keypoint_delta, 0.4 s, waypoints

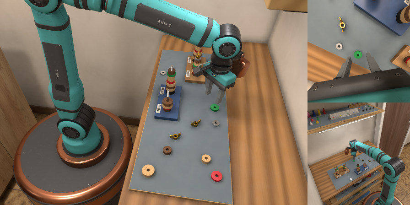R 218 630 667, -1 100 0, -55 0 84, 45. Camera 712, 0 71 71, 100 0 0

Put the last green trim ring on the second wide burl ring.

R515556502508499492497500509
